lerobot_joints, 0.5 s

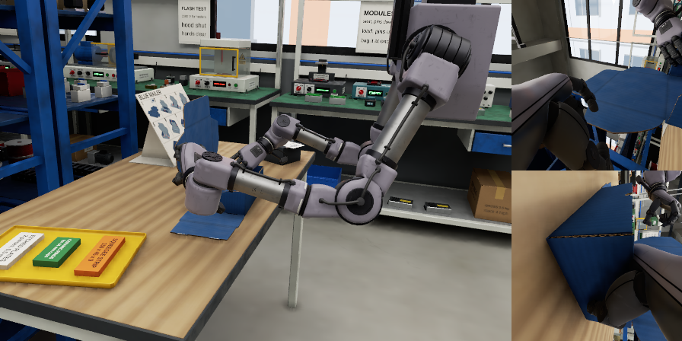R joints 8 -5 102 37 -68 -104, 566 -136 29, 72 1 -69, 4 100 6, 3, tips 13 38 123, 21 56 124, 5 57 125, -12 59 121, -32 64 109. L joints 20 22 83 116 -60 -119, 621 190 162, 77 -55 -33, 17 67 -73, 28, tips 16 -17 108, 24 -76 110, 5 -43 75, -11 -40 66, -27 -37 59. Torso joints 444. Base. Camera 215 1202 498, 19 -93 -30, -98 -21 4
{"right_j1.pos": 7.8, "right_j2.pos": -5.0, "right_j3.pos": 102.1, "right_j4.pos": 36.7, "right_j5.pos": -68.0, "right_j6.pos": -104.4, "right_grip.pos": 3, "right_thumb_x.pos": 13.4, "right_thumb_y.pos": 38.4, "right_thumb_z.pos": 123.0, "right_index_x.pos": 21.2, "right_index_y.pos": 55.6, "right_index_z.pos": 124.4, "right_middle_x.pos": 5.0, "right_middle_y.pos": 57.2, "right_middle_z.pos": 125.1, "right_ring_x.pos": -11.8, "right_ring_y.pos": 59.0, "right_ring_z.pos": 121.3, "right_little_x.pos": -31.6, "right_little_y.pos": 63.7, "right_little_z.pos": 108.7, "left_j1.pos": 19.9, "left_j2.pos": 22.1, "left_j3.pos": 82.7, "left_j4.pos": 115.6, "left_j5.pos": -60.4, "left_j6.pos": -118.5, "left_grip.pos": 29, "left_thumb_x.pos": 15.7, "left_thumb_y.pos": -16.8, "left_thumb_z.pos": 108.4, "left_index_x.pos": 23.5, "left_index_y.pos": -75.8, "left_index_z.pos": 109.6, "left_middle_x.pos": 5.0, "left_middle_y.pos": -43.3, "left_middle_z.pos": 74.5, "left_ring_x.pos": -11.3, "left_ring_y.pos": -40.0, "left_ring_z.pos": 66.4, "left_little_x.pos": -27.0, "left_little_y.pos": -37.5, "left_little_z.pos": 59.5, "t1.pos": 444.3, "forward.pos": 0.0, "left.pos": 0.0, "turn_left.pos": 0.0}

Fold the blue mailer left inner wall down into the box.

{"right_j1.pos": 6.9, "right_j2.pos": -4.5, "right_j3.pos": 100.8, "right_j4.pos": 38.2, "right_j5.pos": -65.8, "right_j6.pos": -107.1, "right_grip.pos": 0, "right_thumb_x.pos": 21.0, "right_thumb_y.pos": 77.1, "right_thumb_z.pos": 100.2, "right_index_x.pos": 19.2, "right_index_y.pos": 35.3, "right_index_z.pos": 114.8, "right_middle_x.pos": 5.0, "right_middle_y.pos": 44.0, "right_middle_z.pos": 118.9, "right_ring_x.pos": -11.1, "right_ring_y.pos": 53.8, "right_ring_z.pos": 119.3, "right_little_x.pos": -32.0, "right_little_y.pos": 64.0, "right_little_z.pos": 108.8, "left_j1.pos": 16.6, "left_j2.pos": 23.0, "left_j3.pos": 90.1, "left_j4.pos": 101.0, "left_j5.pos": -58.8, "left_j6.pos": -100.5, "left_grip.pos": 29, "left_thumb_x.pos": 15.7, "left_thumb_y.pos": -16.9, "left_thumb_z.pos": 108.4, "left_index_x.pos": 23.7, "left_index_y.pos": -76.5, "left_index_z.pos": 109.8, "left_middle_x.pos": 5.0, "left_middle_y.pos": -43.7, "left_middle_z.pos": 74.5, "left_ring_x.pos": -11.3, "left_ring_y.pos": -39.9, "left_ring_z.pos": 66.7, "left_little_x.pos": -27.2, "left_little_y.pos": -37.3, "left_little_z.pos": 59.3, "t1.pos": 443.4, "forward.pos": 0.0, "left.pos": 0.1, "turn_left.pos": 0.0}
